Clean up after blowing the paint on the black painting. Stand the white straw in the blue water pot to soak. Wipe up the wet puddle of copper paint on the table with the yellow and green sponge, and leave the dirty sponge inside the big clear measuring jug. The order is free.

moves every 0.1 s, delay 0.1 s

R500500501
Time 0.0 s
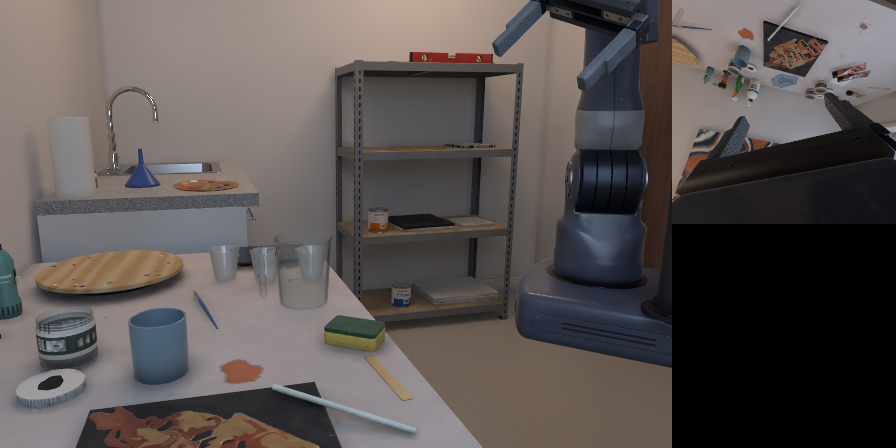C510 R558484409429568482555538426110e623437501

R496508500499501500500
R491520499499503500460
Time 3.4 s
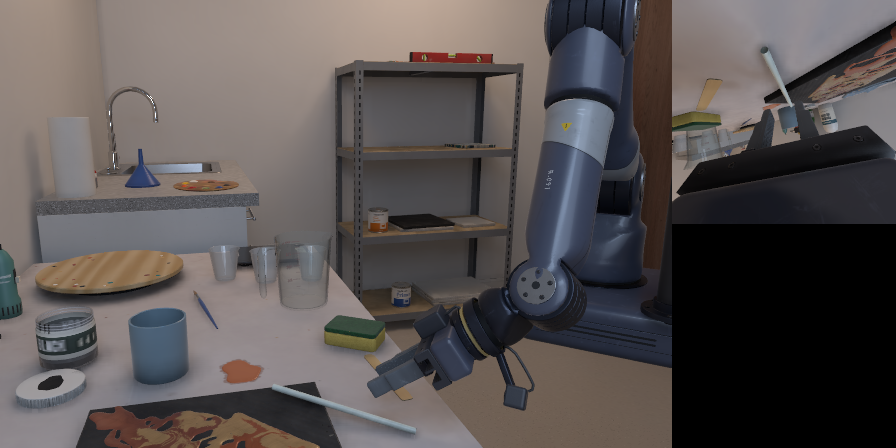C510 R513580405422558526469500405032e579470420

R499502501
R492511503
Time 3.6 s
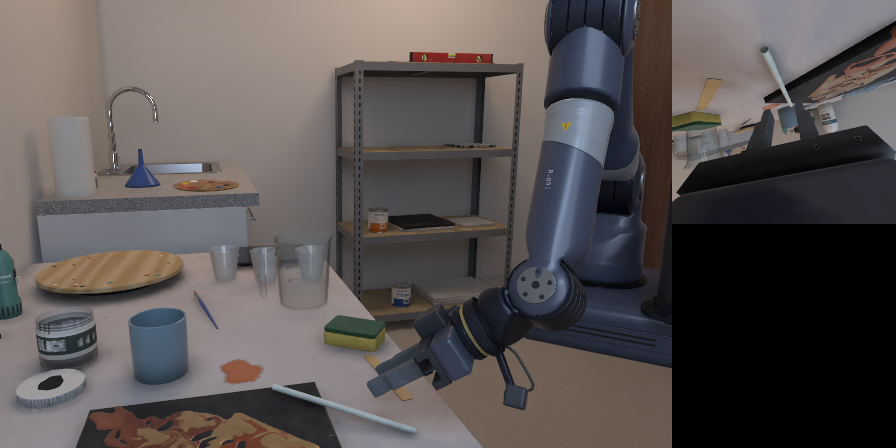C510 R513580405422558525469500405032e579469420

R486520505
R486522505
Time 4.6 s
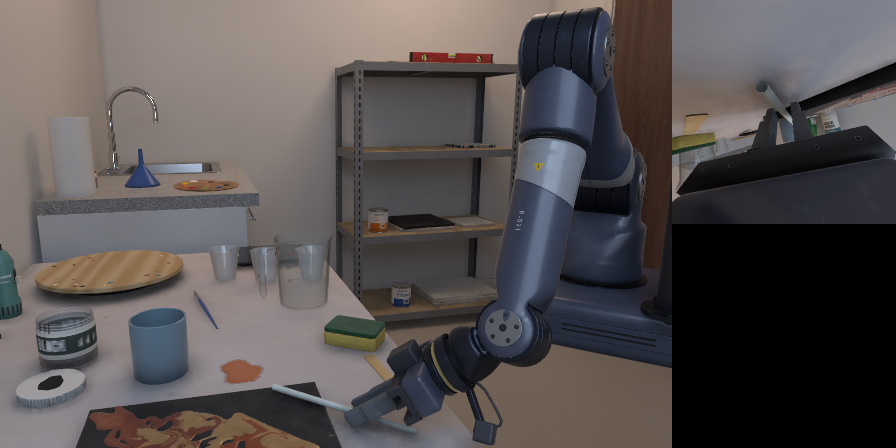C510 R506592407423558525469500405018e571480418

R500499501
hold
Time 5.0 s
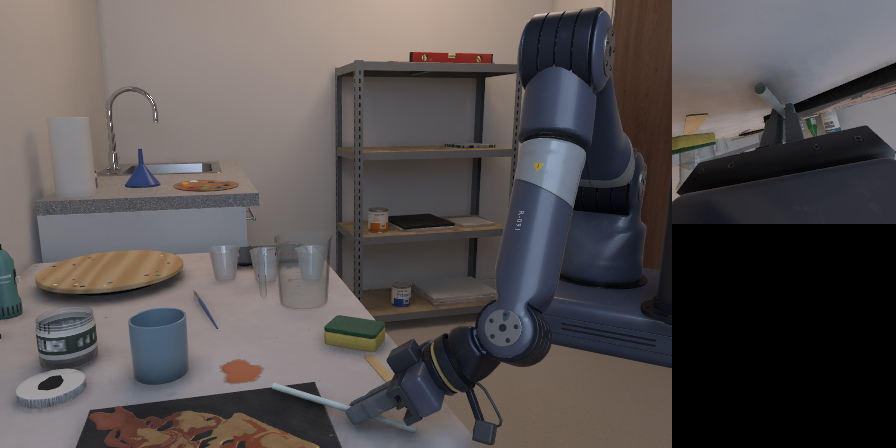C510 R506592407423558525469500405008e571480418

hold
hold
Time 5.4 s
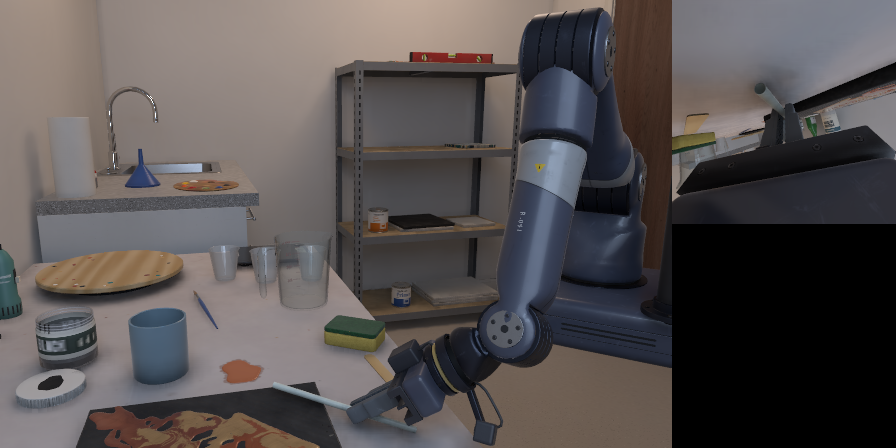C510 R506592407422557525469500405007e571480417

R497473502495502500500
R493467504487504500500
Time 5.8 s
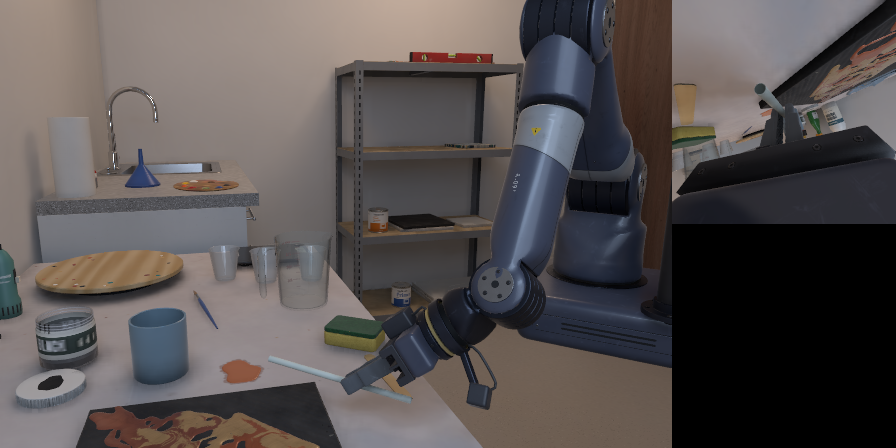C510 R504581408423561520465486408007e573471423

R484471509473509499500
R483473509474509499500
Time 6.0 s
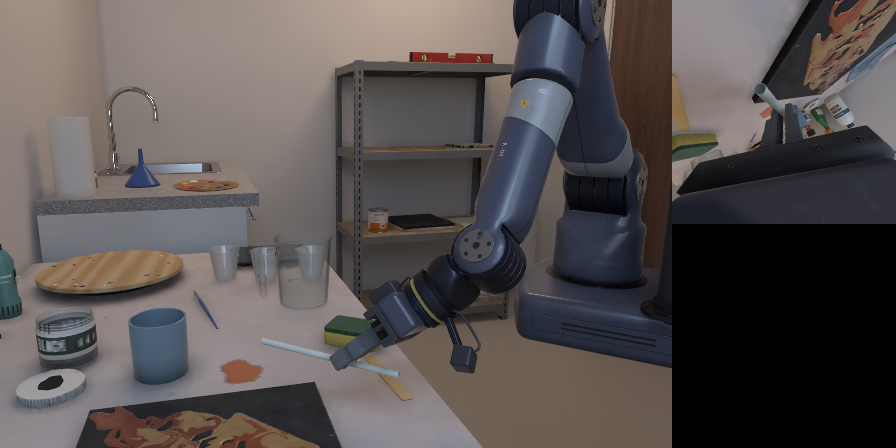C510 R500574410424564512459468415007e573464431

R482473509474510499500
R481473510473510499500
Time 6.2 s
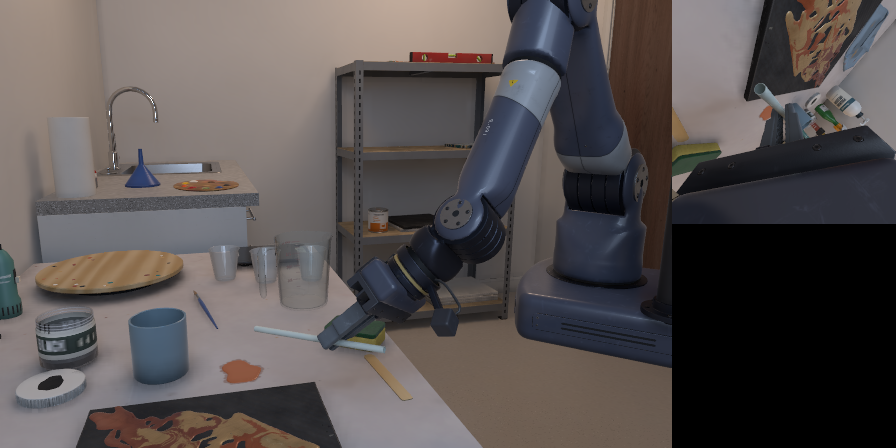C510 R496569412426567505452452426007e573459438

R480473511473510499500
R477473512473510498500
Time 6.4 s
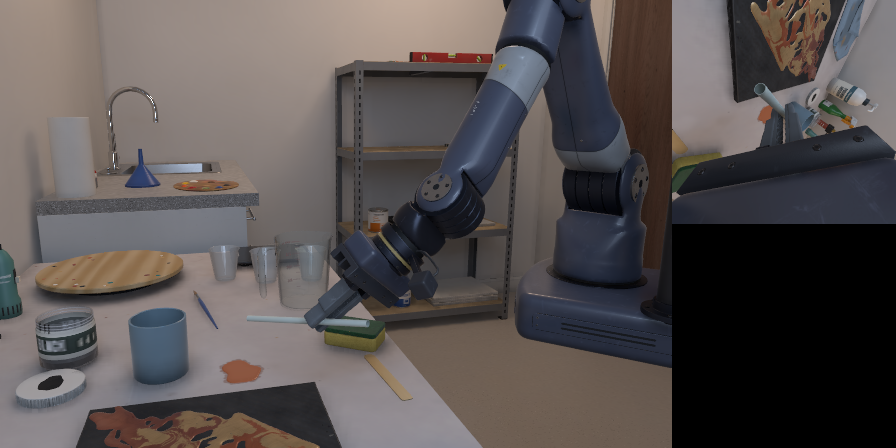C510 R492563414426567496447438442007e574455444

R477474512474510497500
R476475513474510497500
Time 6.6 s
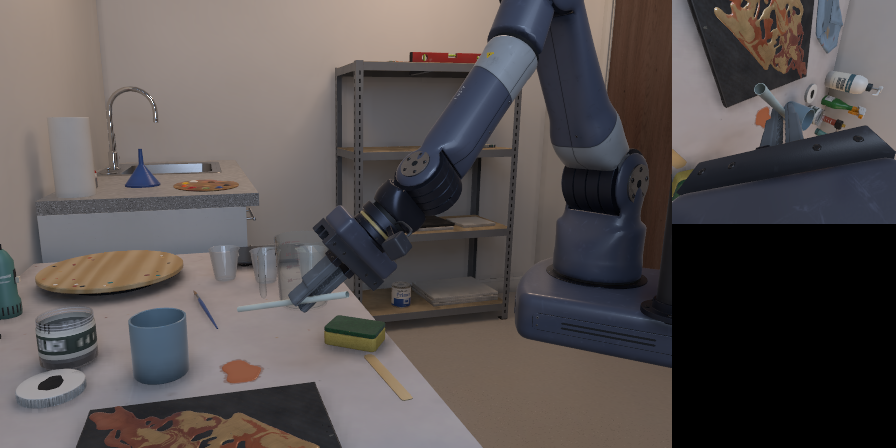C510 R487557416427567488442430460007e574452450

R474474515474510497500
R473476516474510496500
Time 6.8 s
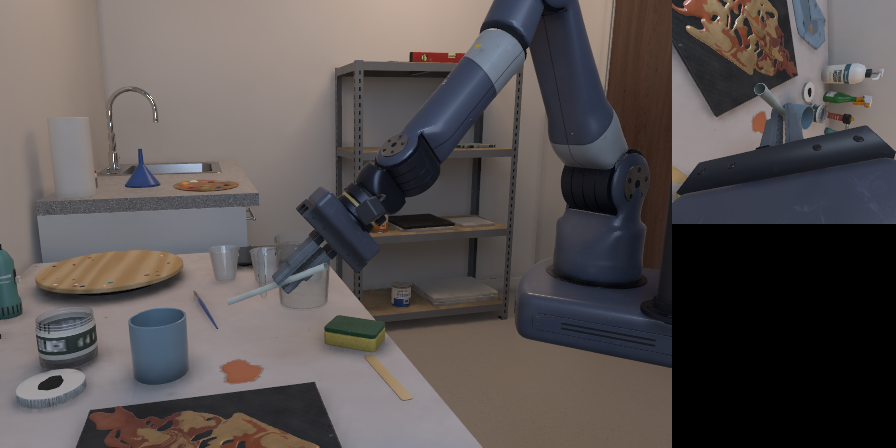C510 R481552419427566481437425480007e574450456

R471475516474509495500
R469476517474509495500
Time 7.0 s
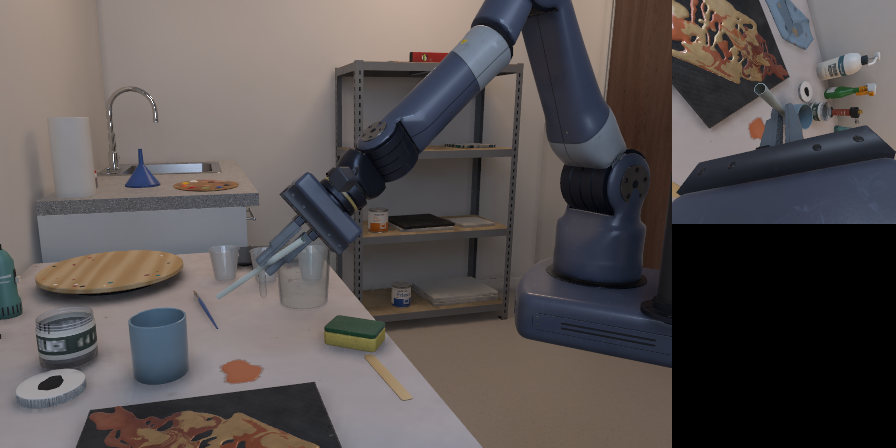C510 R475547423428564473433425500007e573449460

R469478518475508493500
R466481519475507492500
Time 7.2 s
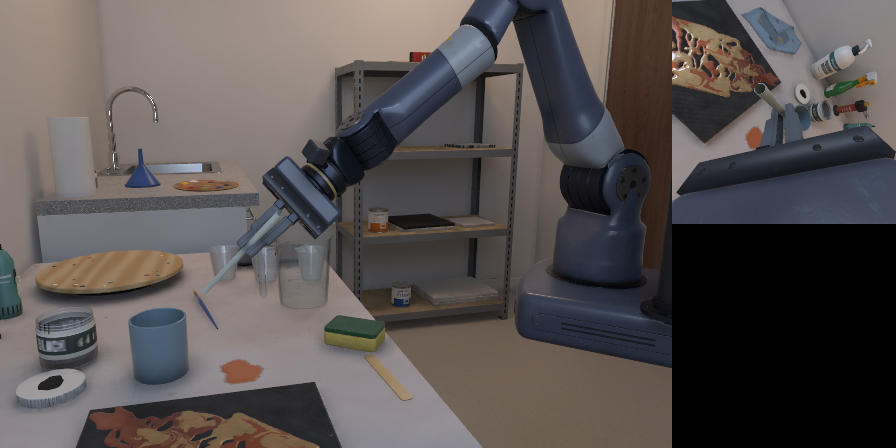C510 R468542426429561466431430519007e571449464

R465484521475507491500
R464487521476506490500
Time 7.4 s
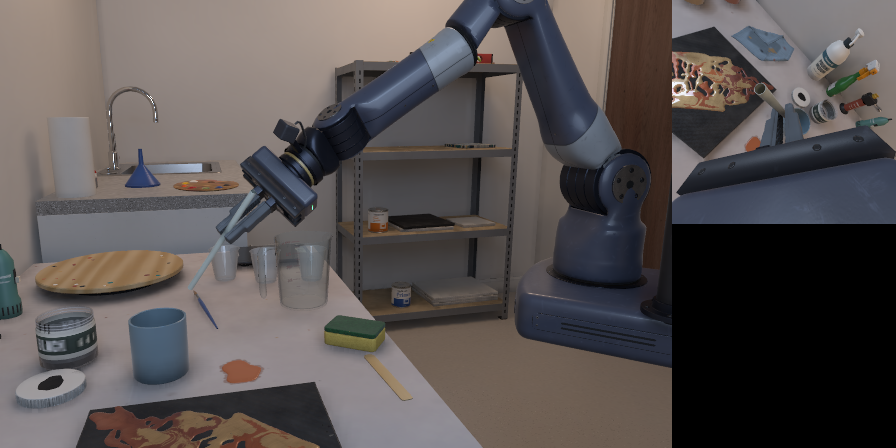C510 R460538430431559458428440535007e567451468

R466492520479505490500
R470498518483504492500
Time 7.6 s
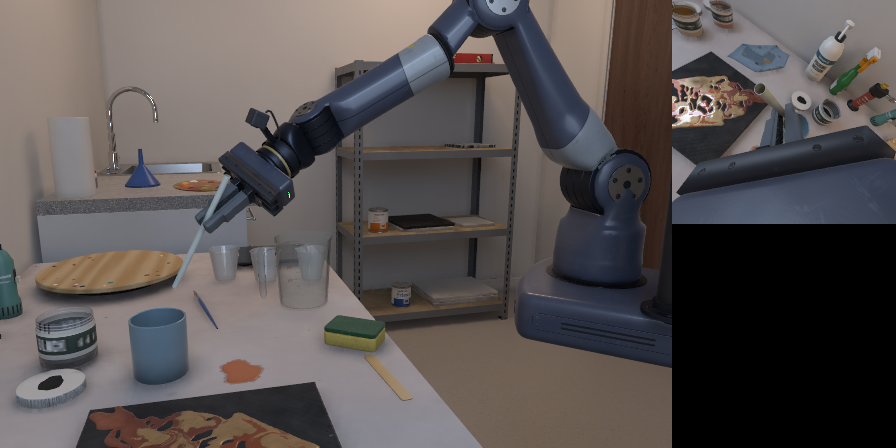C510 R452536435433556451425454548007e562454472

R475503516486503493500
R481506512491502495500
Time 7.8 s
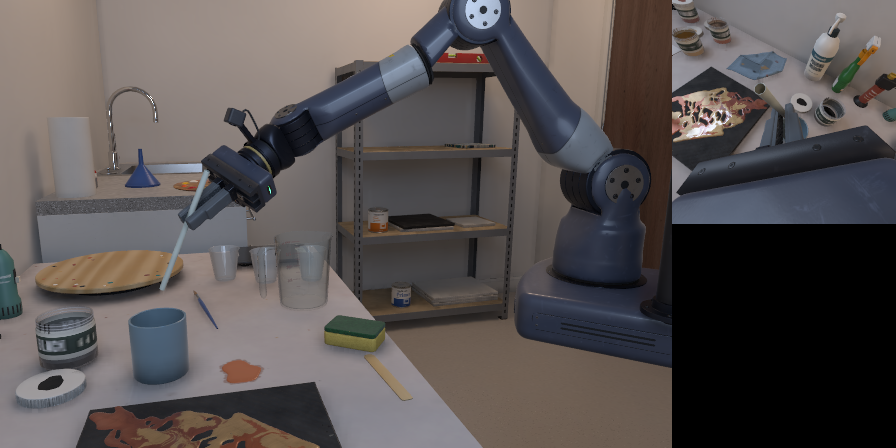C510 R445536439436554446424465555007e556458475

R487508509496501498500
R493505505
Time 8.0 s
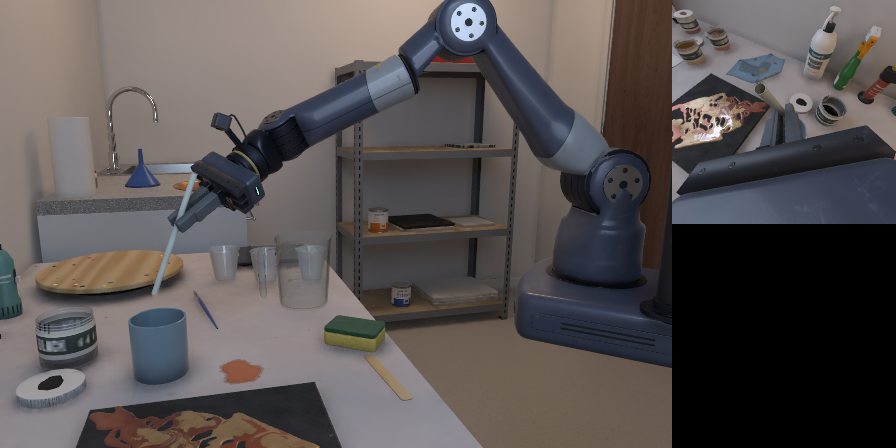C510 R442537441437553444424470557007e552463477

hold
hold
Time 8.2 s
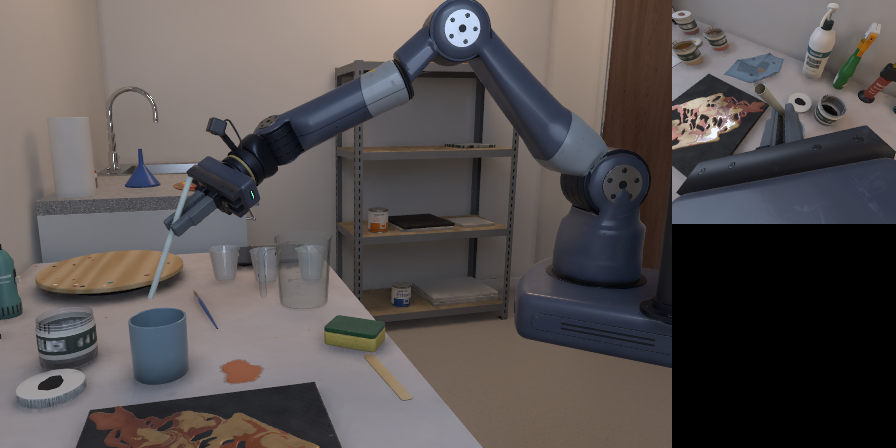C510 R440539442437553443424471558007e550465478

hold
hold
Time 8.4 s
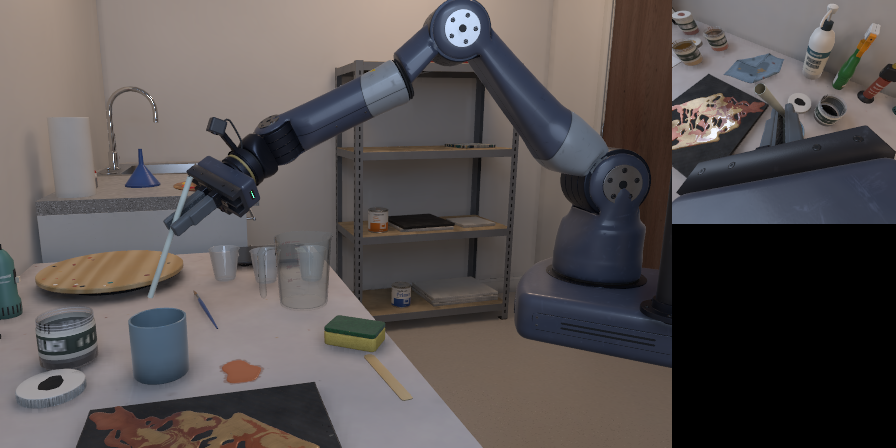C510 R440539442437553444424471558007e550465478

hold
hold
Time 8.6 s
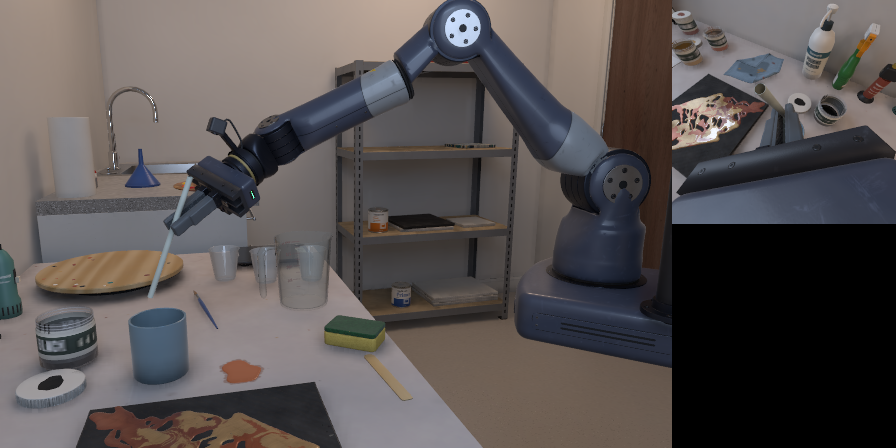C510 R440539442437553444424471558007e550465478

R502499500
hold
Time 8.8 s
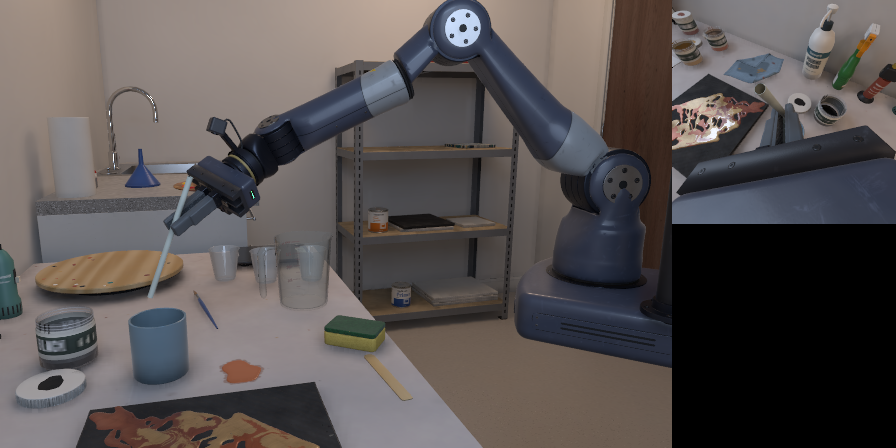C510 R440539442437553444424471558007e550465478

hold
R503510499
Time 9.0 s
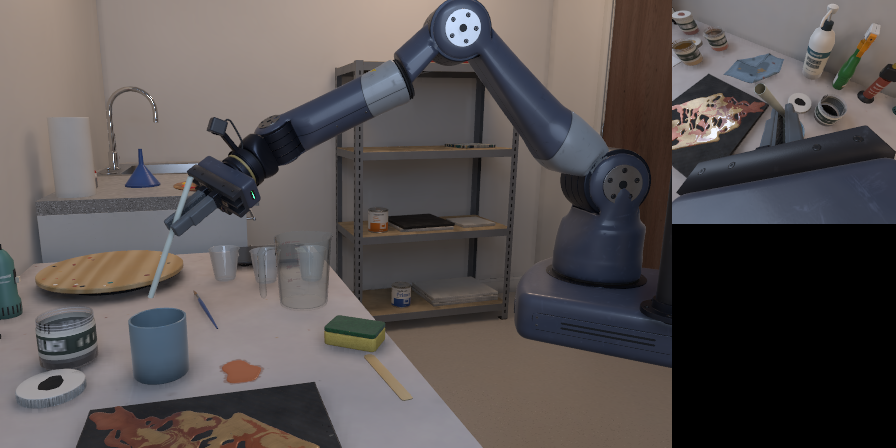C510 R440539442437553444424471558007e550464478

R504523498
R503532499
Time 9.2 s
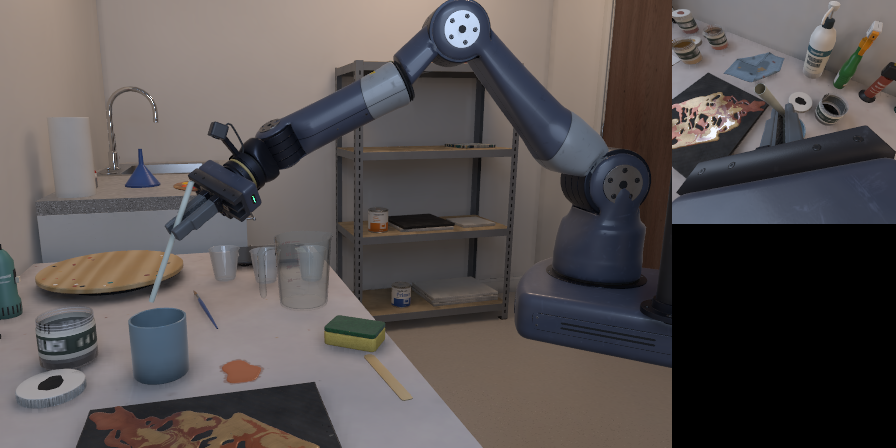C510 R440542441437553444424471558007e550465478

R502533500
R502531501
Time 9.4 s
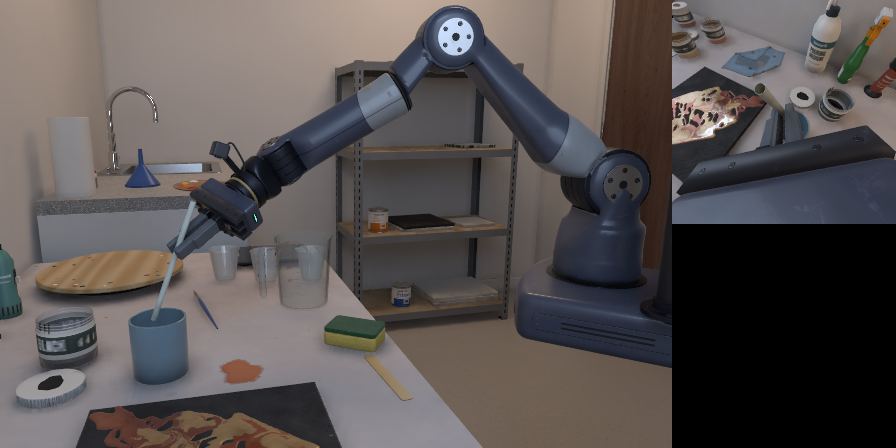C510 R441550441437553444424471558007e547468477

R501527501
R501521500
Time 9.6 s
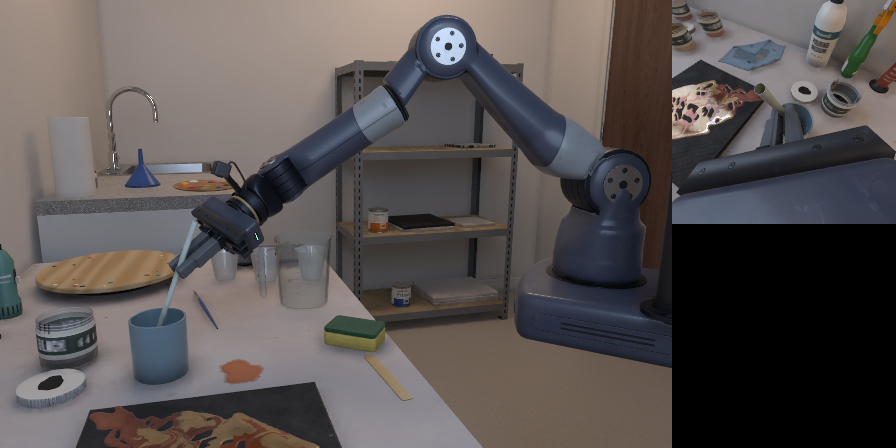C510 R441557441437553444424471558007e544471477

R501519500
R501514500
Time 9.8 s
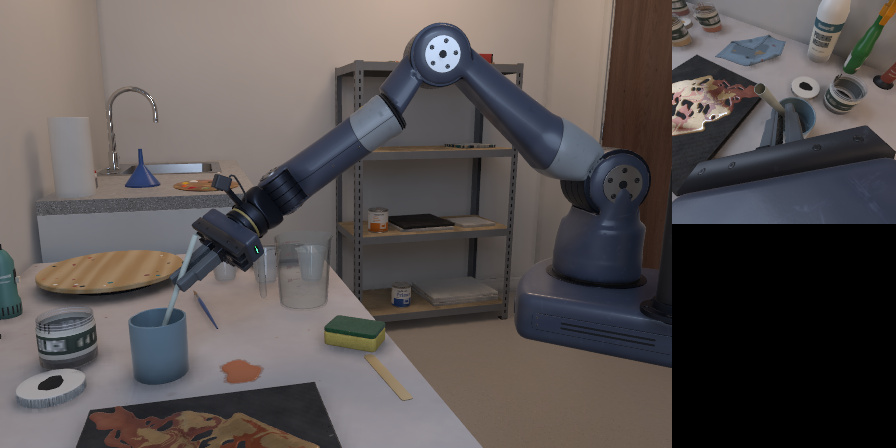C510 R441561441437553444424471558007e542474477

R501509501500500500527
R502504501
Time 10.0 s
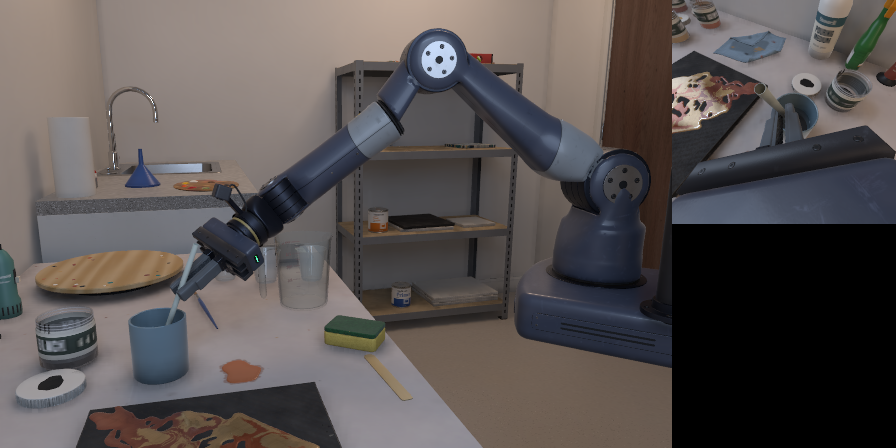C510 R441564441437553444424471558008e541476477

hold
R501499500
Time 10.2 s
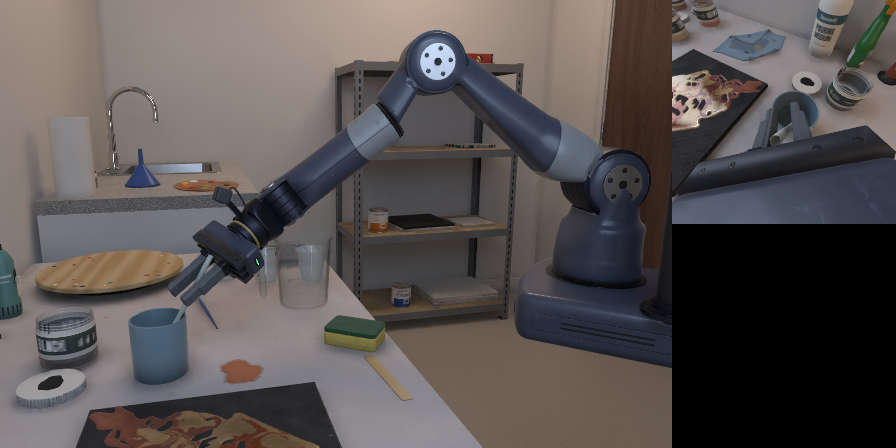C510 R441565441437553444424471558026e541477477

hold
hold
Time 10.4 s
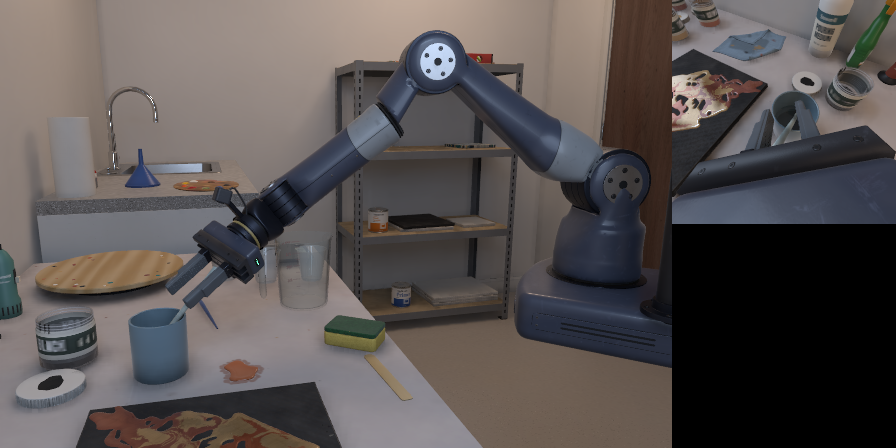C510 R441565441437553444424471558034e541477477

hold
hold
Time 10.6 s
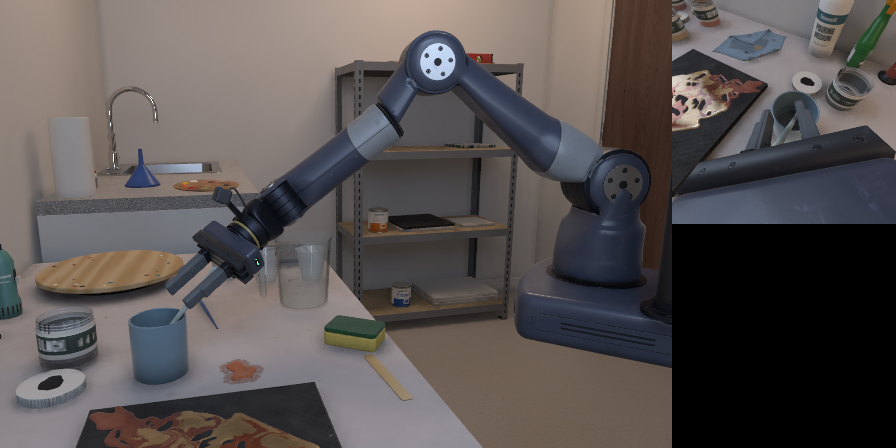C510 R441565441437553444424471558034e541477477

hold
hold
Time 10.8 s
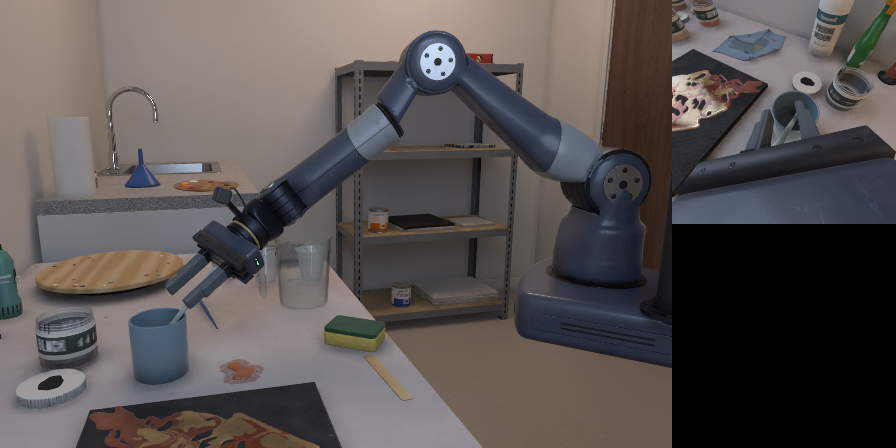C510 R441565441437553444424471558034e541477477

R510490508
R520480517499501500500
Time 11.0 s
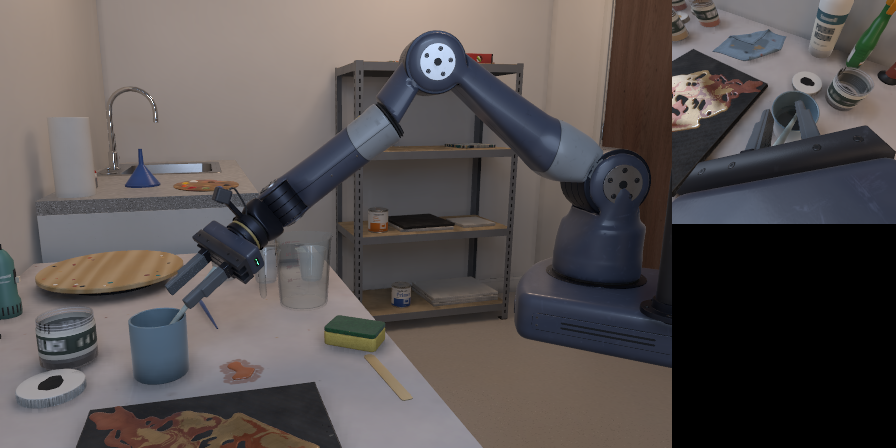C510 R441565441437553444424471558034e541477477

R529474523498502499500
R535475523495504498500
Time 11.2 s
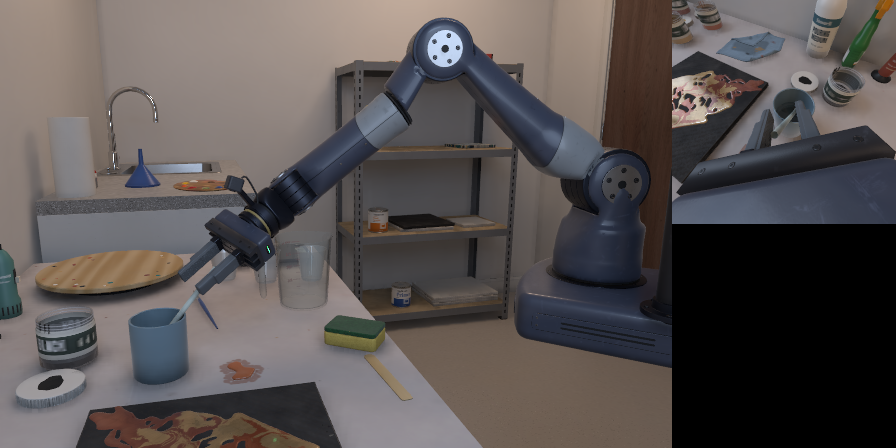C510 R445561445436553444424471559034e544472479

R537483519488511496500
R538491513481517494540
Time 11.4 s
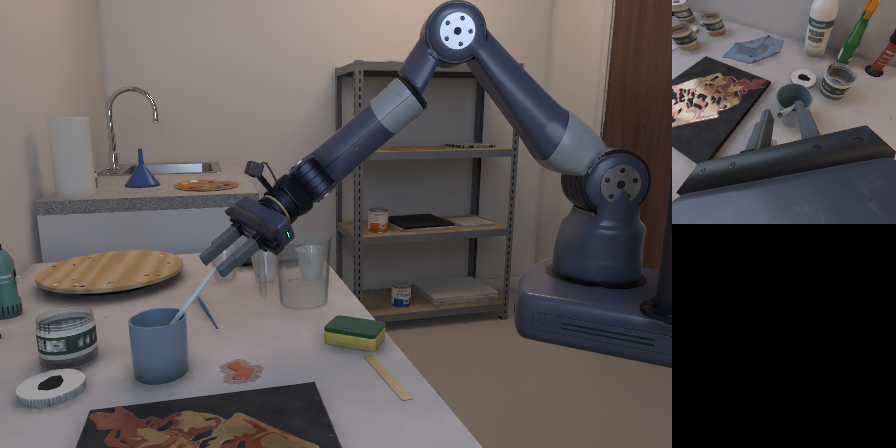C510 R452556450435552444426474562034e550465482

R537498508480519494540
R538502508481521495540
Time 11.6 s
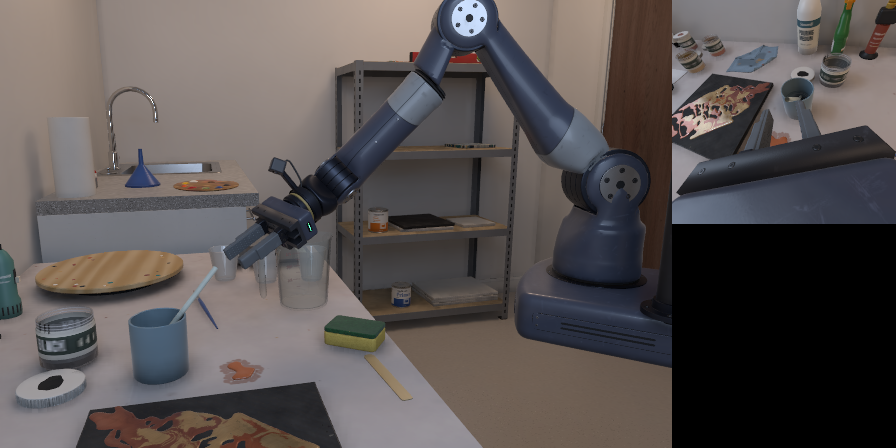C510 R462554453429546447436491577040e554460483

R541505508483524494540
R544507509485526494537
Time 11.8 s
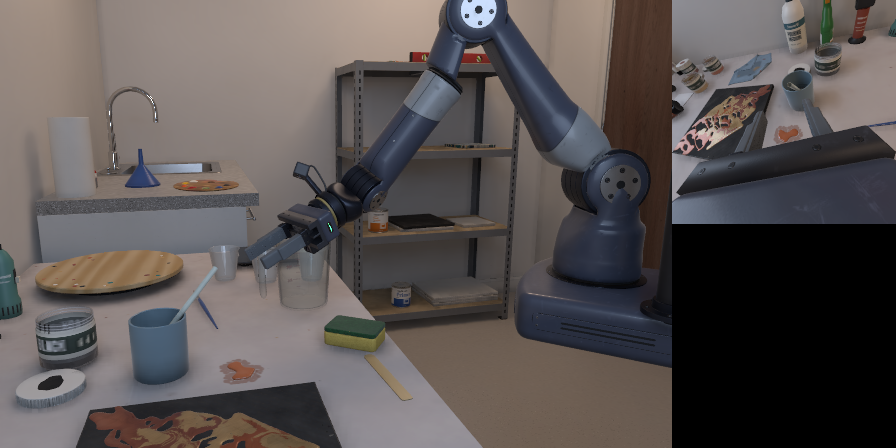C510 R471555455422542453450505587058e558457482

R547510509489527494500
R549514510493527493500
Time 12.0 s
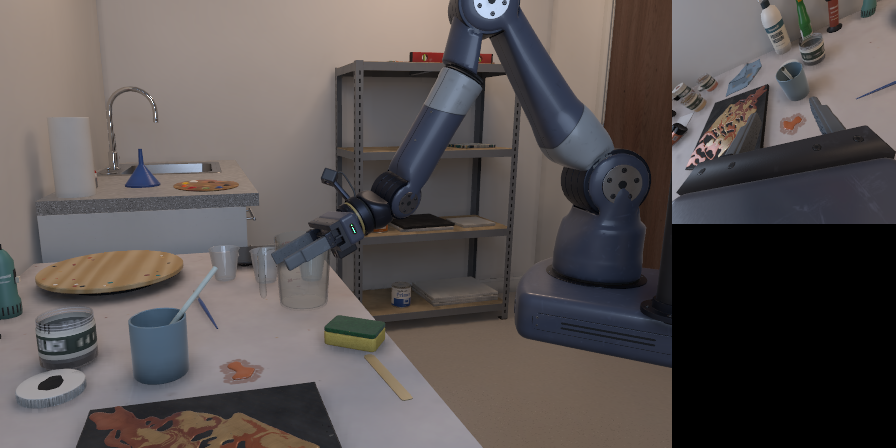C510 R481556457416542465469516594076e561454479

R551517510498527492500
R551519511502526492500
